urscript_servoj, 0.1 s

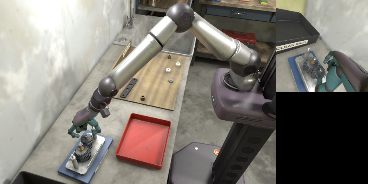R joints -12 58 24 72 -30 16 24, 653 342 971, -7 16 -99, 91 42 1, 32, tips 16 15 108, 16 78 108, 7 45 65, -10 43 57, -22 41 52. Torso joints 773. Base. Camera 357 810 1697, 13 -72 -68, -98 -20 1
servoj([-0.2150, 1.0061, 0.4104, 1.2650, -0.5319, 0.2838, 0.4204])
rq_move(171)
set_thumb([0.016, 0.015, 0.108])
set_index([0.016, 0.078, 0.108])
set_middle([0.007, 0.045, 0.065])
set_ring([-0.010, 0.043, 0.057])
set_little([-0.022, 0.041, 0.052])
set_torso([0.773])
set_base([0.000, 0.000, 0.0000])

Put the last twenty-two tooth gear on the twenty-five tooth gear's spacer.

servoj([-0.1685, 0.9230, 0.4333, 1.3094, -0.5045, 0.3342, 0.4164])
rq_move(170)
set_index([0.016, 0.079, 0.109])
set_middle([0.007, 0.045, 0.071])
set_ring([-0.010, 0.041, 0.062])
set_little([-0.021, 0.039, 0.058])
